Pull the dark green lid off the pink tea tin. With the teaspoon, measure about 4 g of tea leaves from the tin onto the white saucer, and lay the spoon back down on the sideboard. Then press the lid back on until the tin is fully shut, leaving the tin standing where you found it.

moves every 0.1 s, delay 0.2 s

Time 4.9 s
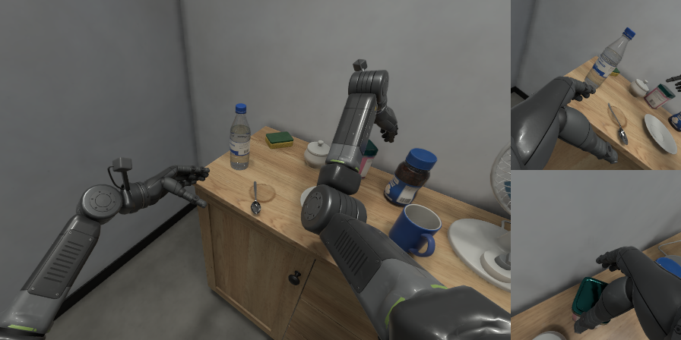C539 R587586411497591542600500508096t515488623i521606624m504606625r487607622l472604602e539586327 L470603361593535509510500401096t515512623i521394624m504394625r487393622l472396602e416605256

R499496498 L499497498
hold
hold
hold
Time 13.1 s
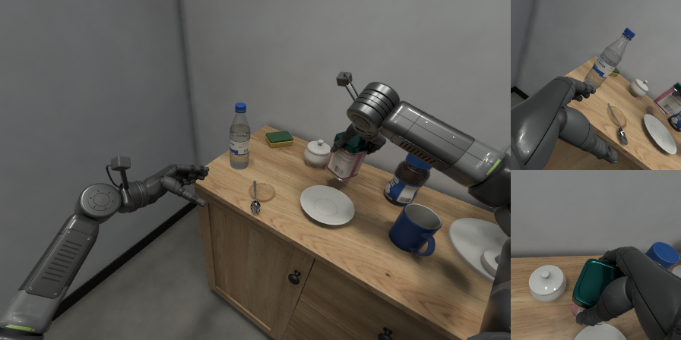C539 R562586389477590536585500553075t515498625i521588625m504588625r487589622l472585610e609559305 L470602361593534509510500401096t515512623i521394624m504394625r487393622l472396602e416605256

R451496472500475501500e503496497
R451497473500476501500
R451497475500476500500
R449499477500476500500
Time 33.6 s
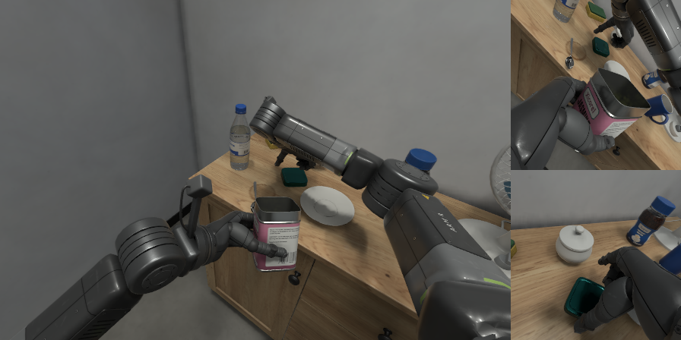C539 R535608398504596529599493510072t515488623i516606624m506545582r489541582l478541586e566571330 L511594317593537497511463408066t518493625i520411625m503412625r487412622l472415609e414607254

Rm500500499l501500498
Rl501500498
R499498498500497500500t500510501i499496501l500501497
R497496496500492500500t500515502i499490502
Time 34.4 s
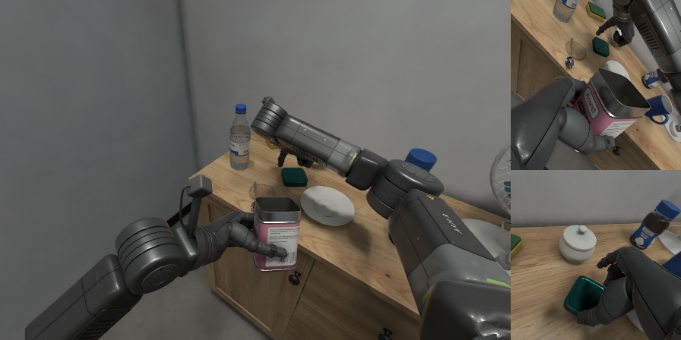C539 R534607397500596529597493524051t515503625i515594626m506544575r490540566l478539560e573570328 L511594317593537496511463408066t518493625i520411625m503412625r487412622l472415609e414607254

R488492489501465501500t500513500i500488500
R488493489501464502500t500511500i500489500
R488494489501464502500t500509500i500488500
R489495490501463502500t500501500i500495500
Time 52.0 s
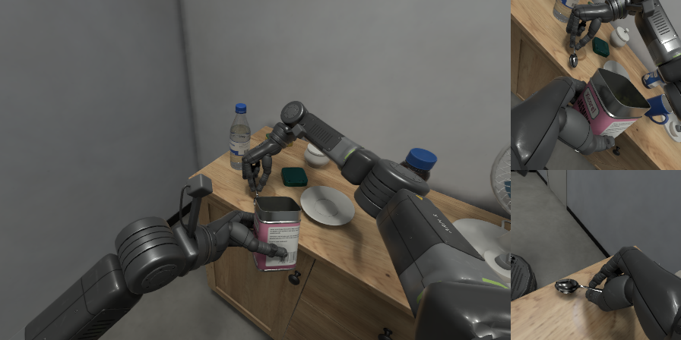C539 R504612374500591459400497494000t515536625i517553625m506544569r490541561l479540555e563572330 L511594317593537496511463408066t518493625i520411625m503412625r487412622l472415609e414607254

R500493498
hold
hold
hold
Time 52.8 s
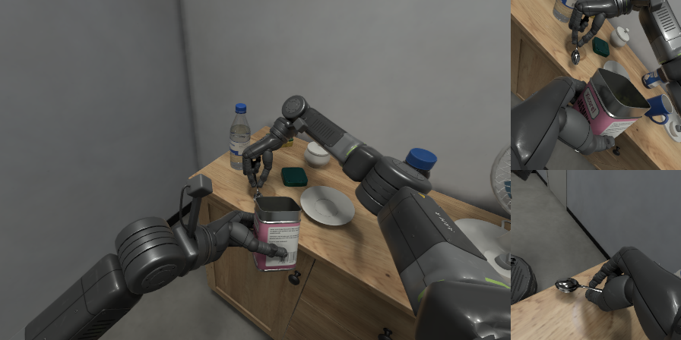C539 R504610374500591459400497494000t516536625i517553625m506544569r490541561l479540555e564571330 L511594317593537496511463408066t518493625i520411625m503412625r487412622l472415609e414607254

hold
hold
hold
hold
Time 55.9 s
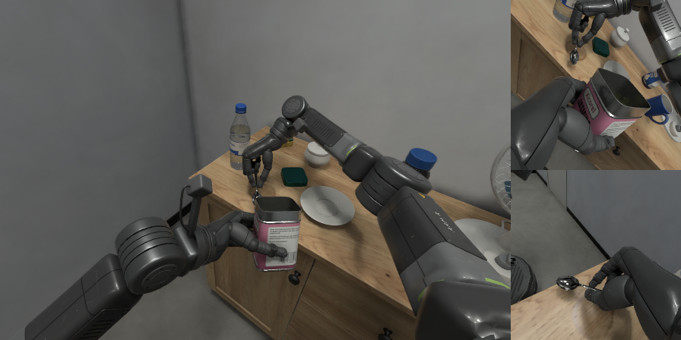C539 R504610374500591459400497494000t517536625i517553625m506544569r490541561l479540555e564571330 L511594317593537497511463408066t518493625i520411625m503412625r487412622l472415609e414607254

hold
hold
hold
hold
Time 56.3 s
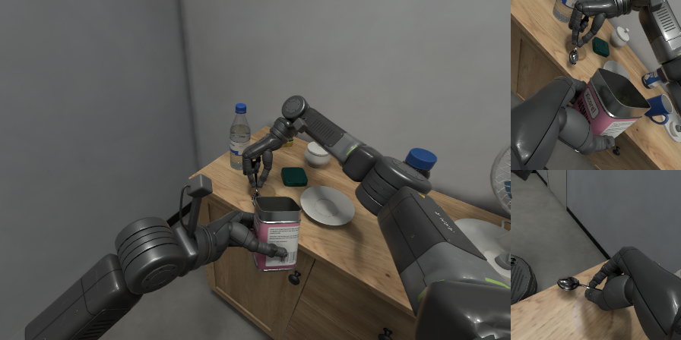C539 R504610374500591459400497494000t517536625i516553626m506544569r490541561l479540555e564571330 L511594317593537497511463408066t518493625i520411625m503412625r487412622l472415609e414607254

hold
hold
hold
L501501503497500500500
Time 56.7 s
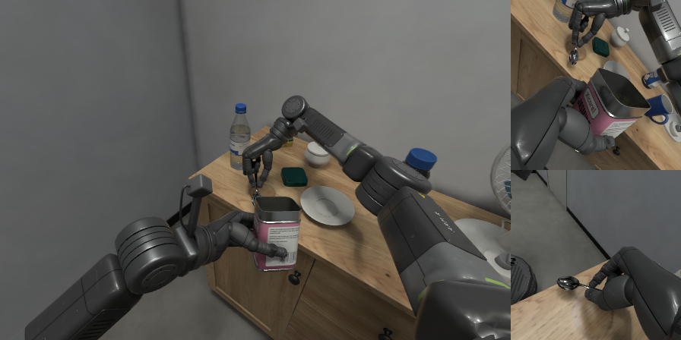C539 R504610374500591459400497494000t517536625i516553626m506544569r490541561l479540555e564571330 L511594317593537497511463408066t518493625i520411625m503412625r487412622l472415609e414607254

L504505508493500500500
L507510514489500500500
L509513518486500501500
L509516522484500501500
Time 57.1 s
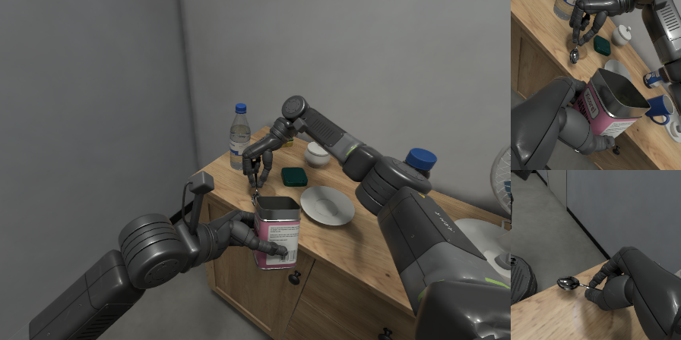C539 R504610374500591459400497494000t517536625i516553626m506544569r490541561l479540555e564571331 L512595319593537495511459409066t518493625i520411625m503412625r487412622l472415609e416606255

R501497499 L510516523482501501500e516482522
R506491501 L509514521482500500500e512476523
R514483504499501500500 L508510517483500501500e508473522
R524473508498502501500 L505505511485500501500e505473518
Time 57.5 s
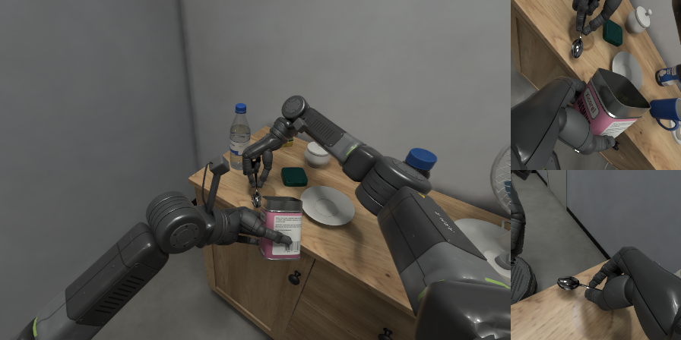C539 R504610374500591459400497494000t517536625i516553626m506544569r490541561l479540555e564570331 L516602328592535485511439422066t518493625i520411625m503412625r487412622l472415609e423600264

R531466511497503501500 L503500505486500501500e503474516
R535460512497503501500 L501495500487499500500e500475513
R535459510497503501500 L499493496487500500500e499476511
R527463504498502501500 L499492495487500501500e499476510
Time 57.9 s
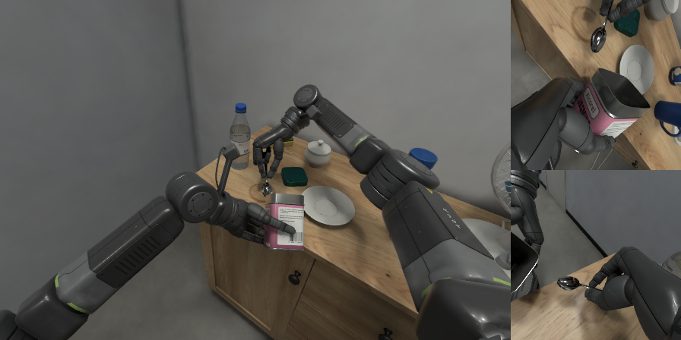C539 R514599378498590457400496497000t517536625i516553626m506544569r490541561l479540555e565564331 L518604332592532478511424436066t518493625i520411625m503412625r487412622l472415609e424590270

R516472496498502500500 L499492495487500501500e500477510
R502482486 L500492495488500501500e501478509
R491490480 L499493495489500500500e501479507
R487495478 L499494496492500500500e502483506
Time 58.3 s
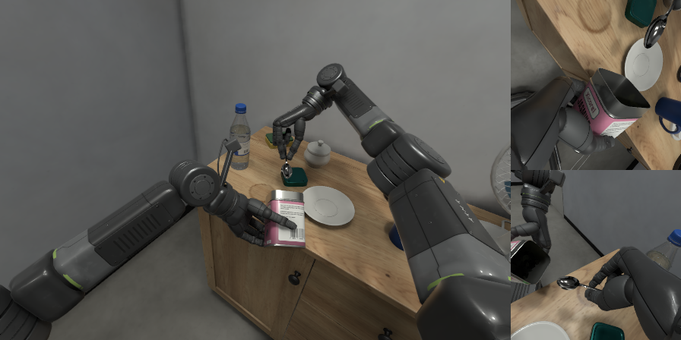C539 R523587379495589454400495501000t517536625i516553626m506544569r490541561l479540555e568559331 L518602330592528473512414451066t518493625i520411625m503412625r487412622l472415609e423581273

R488498481 L499495497494500500500e502488504
R492499489 Le503493504
R496499495
R499498498500500501500 L499499499500500500500
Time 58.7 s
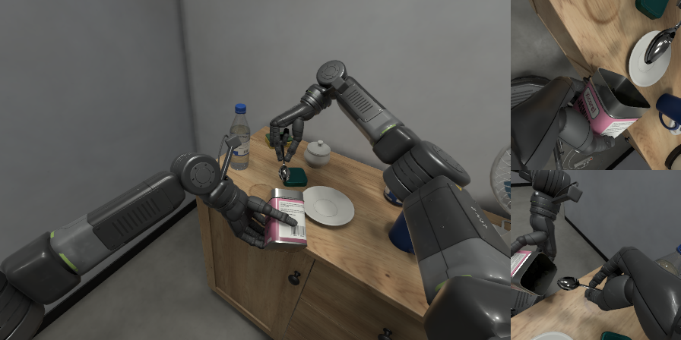C539 R518586372496589454400496501000t517536625i516553626m506544569r490541561l479540555e574562329 L518600329592526470512409460066t518493625i520411625m503412625r487412622l472415609e423576275

hold
L499498498
hold
Rt500504498i501495498
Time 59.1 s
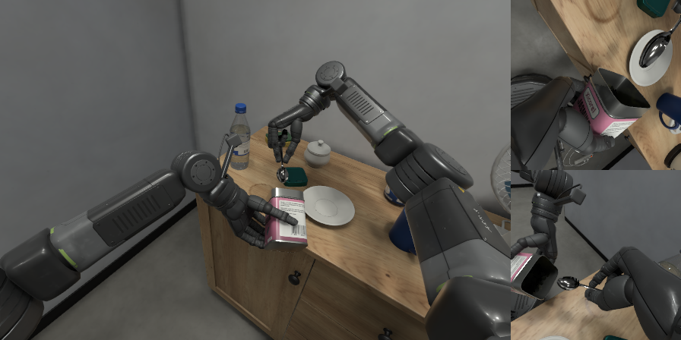C539 R518586372495589454400495501000t517536625i516553626m506544569r490541561l479540555e574562328 L518600329592526470512409461066t518493625i520411625m503412625r487412622l472415609e423576275

hold
hold
hold
hold
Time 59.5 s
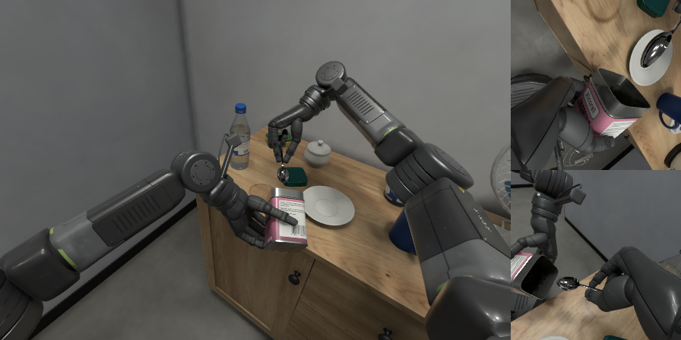C539 R518586372495589454400495501000t517535624i517553625m506544569r490541561l479540555e574562328 L518600329592526470512409461066t518493625i520411625m503412625r487412622l472415609e423576275

hold
hold
hold
hold
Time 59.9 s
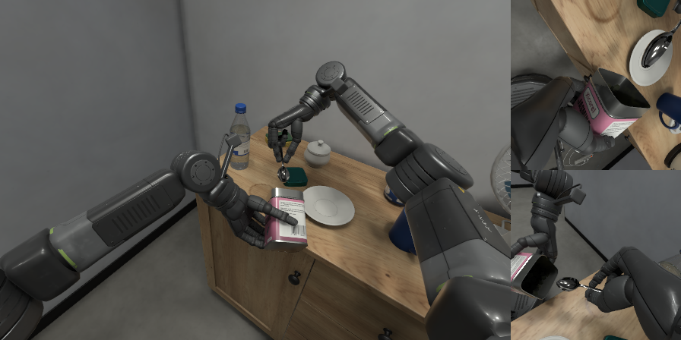C539 R518586372495589454400495501000t517535624i517553625m506544569r490541561l479540555e574562328 L518600329592526470512409461066t518493625i520411625m503412625r487412622l472415609e423576275

hold
hold
hold
hold
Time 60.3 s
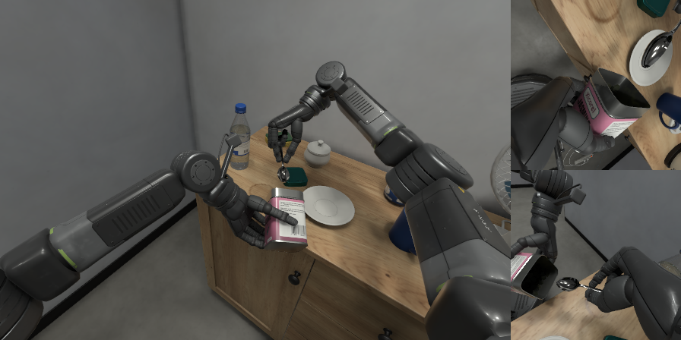C539 R518586372495589454400495501000t517535624i517553625m506544569r490541561l479540555e574562328 L518600329592526470512409461066t518493625i520411625m503412625r487412622l472415609e423576275

hold
hold
hold
hold
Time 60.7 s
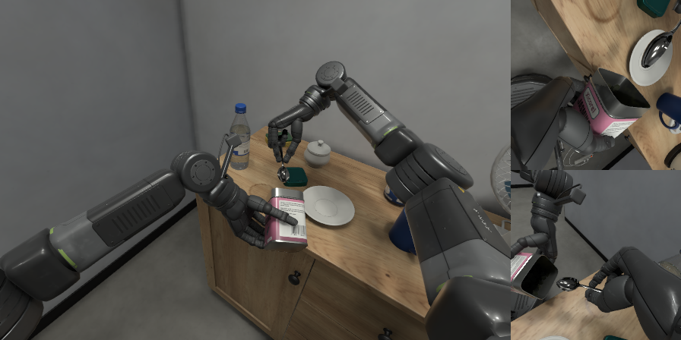C539 R518586372495589454400495501000t517535624i517553625m506544569r490541561l479540555e574562328 L518600329592526470512409461066t518493625i520411625m503412625r487412622l472415609e423576275

hold
hold
hold
hold
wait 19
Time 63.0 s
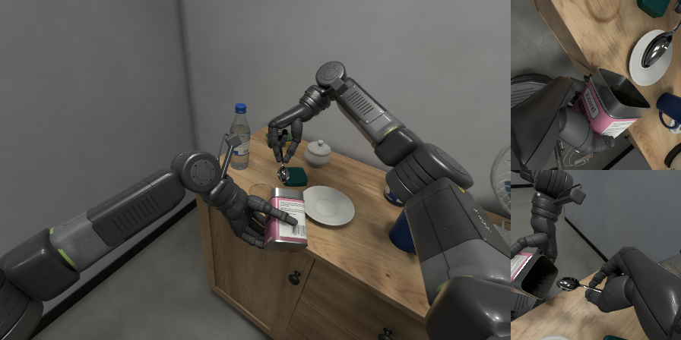C539 R518586372495589454400495501000t517535624i517553625m506544569r490541561l479540555e574562328 L518600329592526470512409461066t518493625i520411625m503412625r487412622l472415609e423576275

hold
hold
hold
hold
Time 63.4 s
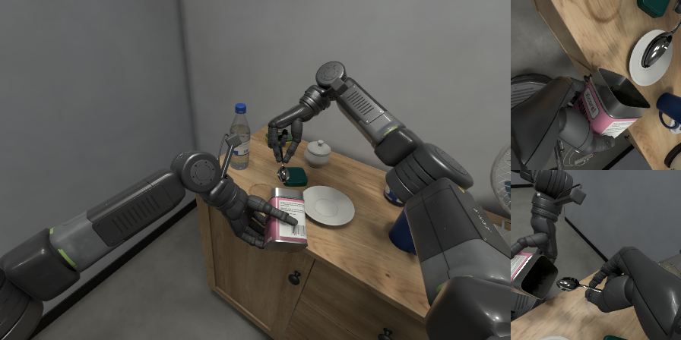C539 R518586372495589454400495501000t517535624i517553625m506544569r490541561l479540555e574562328 L518600329592526470512409461066t518493625i520411625m503412625r487412622l472415609e423576275

hold
hold
hold
hold
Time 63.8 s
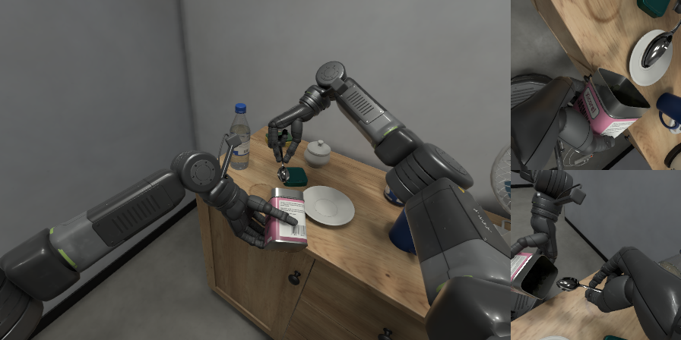C539 R518586372495589454400495501000t517535624i517553625m506544569r490541561l479540555e574562328 L518600329592526470512409461066t518493625i520411625m503412625r487412622l472415609e423576275

hold
hold
hold
hold
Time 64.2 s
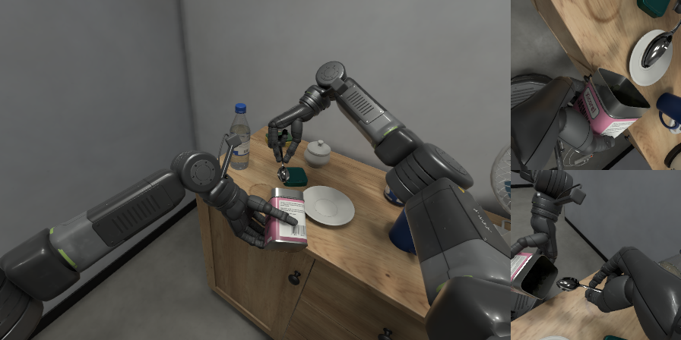C539 R518586372495589454400495501000t517535624i517553625m506544569r490541561l479540555e574562328 L518600329592526470512409461066t518493625i520411625m503412625r487412622l472415609e423576275

hold
hold
hold
hold
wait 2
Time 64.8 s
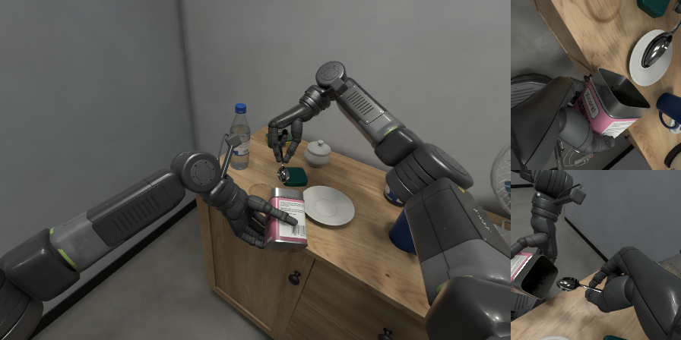C539 R518586372495589454400495501000t517535624i517553625m506544569r490541561l479540555e574562328 L518600329592526470512409461066t518493625i520411625m503412625r487412622l472415609e423576275

hold
hold
hold
hold
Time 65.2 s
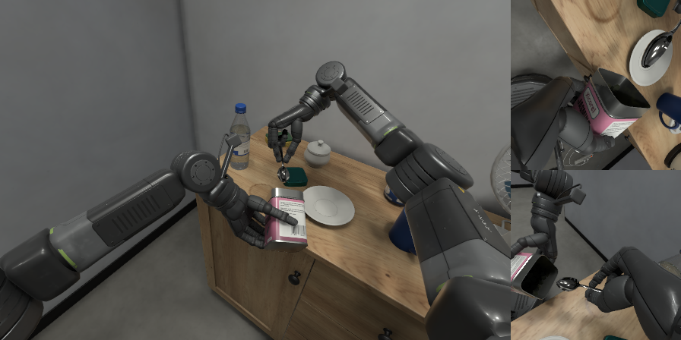C539 R518586372495589454400495501000t517535624i517553625m506544569r490541561l479540555e574562328 L518600329592526470512409461066t518493625i520411625m503412625r487412622l472415609e423576275

hold
hold
hold
hold
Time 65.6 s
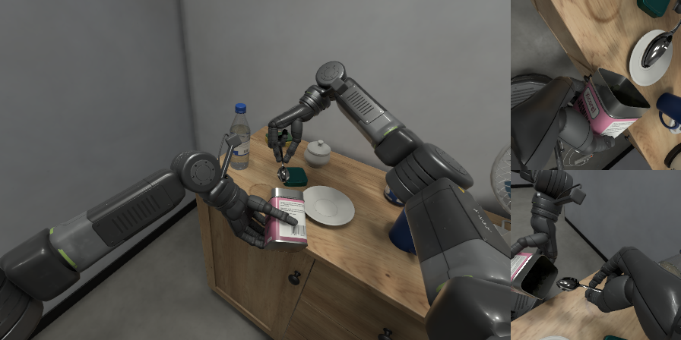C539 R518586372495589454400495501000t517535624i517553625m506544569r490541561l479540555e574562328 L518600329592526470512409461066t518493625i520411625m503412625r487412622l472415609e423576275

hold
hold
hold
hold
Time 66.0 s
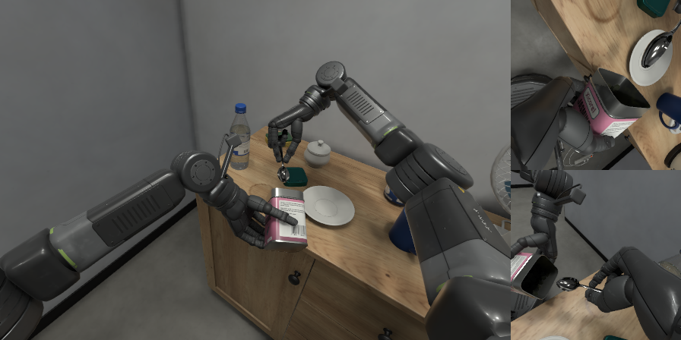C539 R518586372495589454400495501000t517535624i517553625m506544569r490541561l479540555e574562328 L518600329592526470512409461066t518493625i520411625m503412625r487412622l472415609e423576275

hold
hold
hold
hold
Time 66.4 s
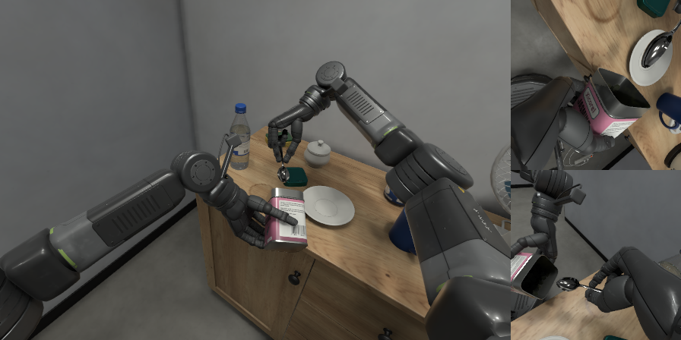C539 R518586372495589454400495501000t517535624i517553625m506544569r490541561l479540555e574562328 L518600329592526470512409461066t518493625i520411625m503412625r487412622l472415609e423576275

hold
hold
hold
hold
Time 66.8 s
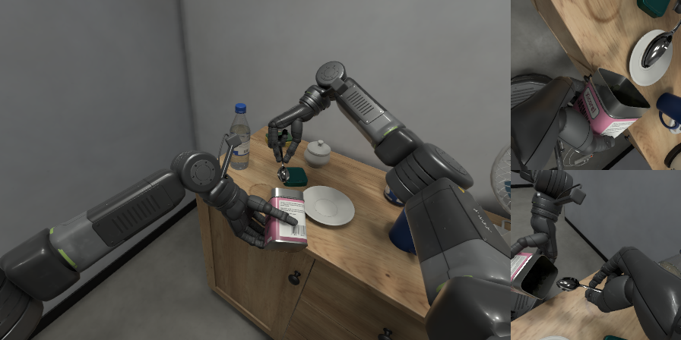C539 R518586372495589454400495501000t517535624i517553625m506544569r490541561l479540555e574562328 L518600329592526470512409461066t518493625i520411625m503412625r487412622l472415609e423576275

hold
hold
hold
hold
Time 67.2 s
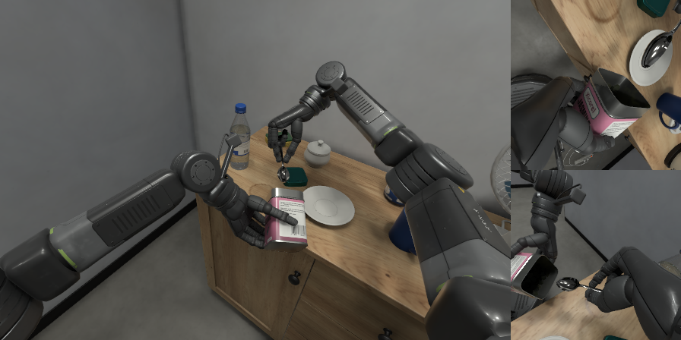C539 R518586372495589454400495501000t517535624i517553625m506544569r490541561l479540555e574562328 L518600329592526470512409461066t518493625i520411625m503412625r487412622l472415609e423576275

hold
hold
hold
hold
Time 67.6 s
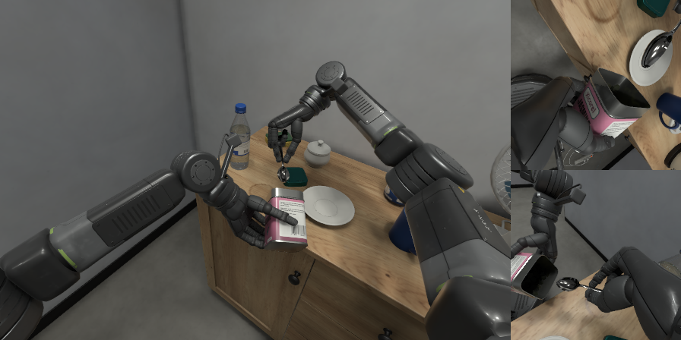C539 R518586372495589454400495501000t517535624i517553625m506544569r490541561l479540555e574562328 L518600329592526470512409461066t518493625i520411625m503412625r487412622l472415609e423576275

R500501495501501500500
R500504492503502501500
R500508486505503502500e525505489
R500510481505503502500
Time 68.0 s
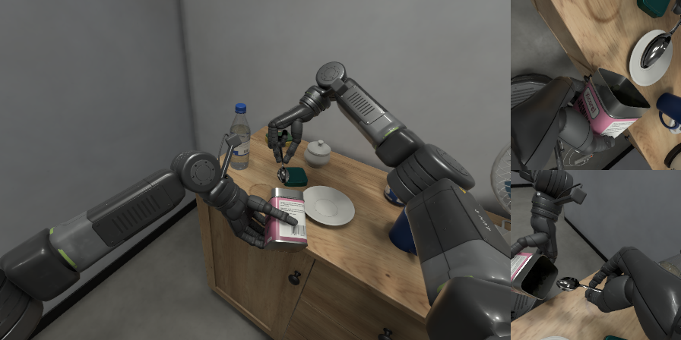C539 R518587371494589455400494502000t517535624i517553625m506544569r490541561l479540555e577563327 L518600329592525470512409461066t518493625i520411625m503412625r487412622l472415609e423576275

R500511476505502501500
R500510474505501500500
R499509474504500500500
R499508475503500500500
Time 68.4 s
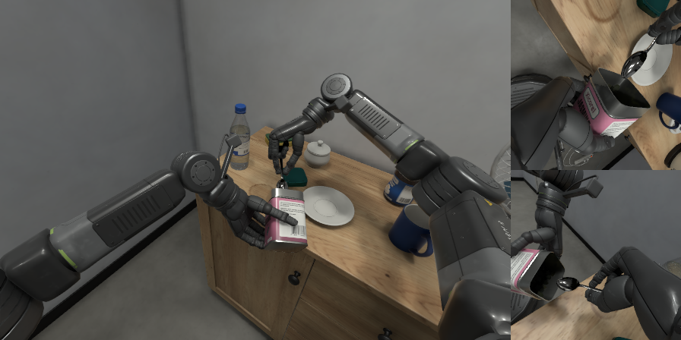C539 R518591363492592462400493504000t517535624i517553625m506544569r490541561l479540555e588565322 L518600329592526470512409461066t518493625i520411625m503412625r487412622l472415609e423576275

R499507478
R500506480
R500505482
R499505482
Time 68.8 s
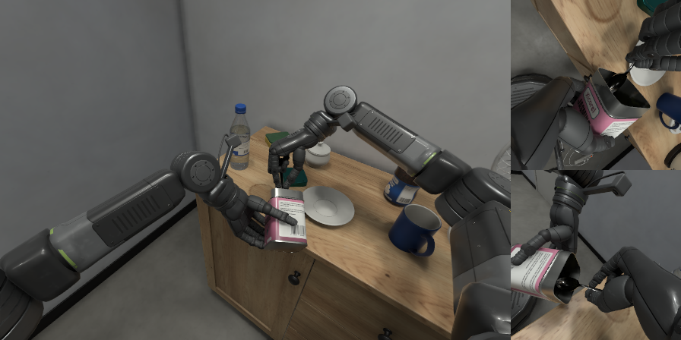C539 R518595355492593465400493504000t517535624i517553625m506544569r490541561l479540555e595566317 L518600329592526470512409461066t518493625i520411625m503412625r487412622l472415609e423576275

R499504483
R499503485499500501500
R500500489497500501500
R500498493495500500500
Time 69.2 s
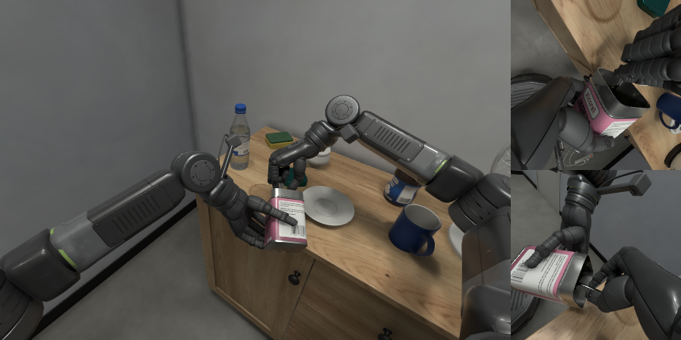C539 R518597349492593464400492504000t517535624i517553625m506544569r490541561l479540555e599566314 L518600329592526470512409461066t518493625i520411625m503412625r487412622l472415609e423576275

R500496496493500500500
R499495499491500500500
R499493502491500500500
R499492503492499500500
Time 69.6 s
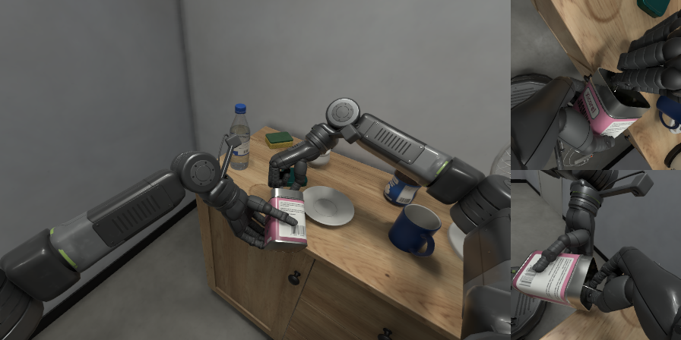C539 R518596348491589456400492505000t516535624i517553625m506544569r490541561l479540555e598566315 L518600329592526470512409461066t518493625i520411625m503412625r487412622l472415609e423576275

R500492504493500500500
R500491505495500500500
R500491507497500500500
R499491509498500500500
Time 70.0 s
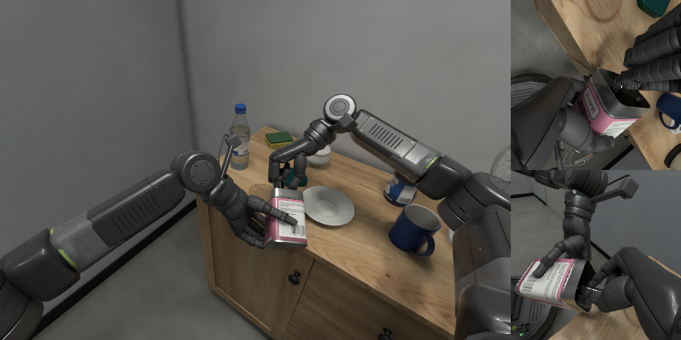C539 R518594349491585448400493505000t517535624i517553625m506544569r490541561l479540555e595567317 L518600329592526470512409461066t518493625i520411625m503412625r487412622l472415609e423576275

R500492512
R499492514
R500493517
R500494518
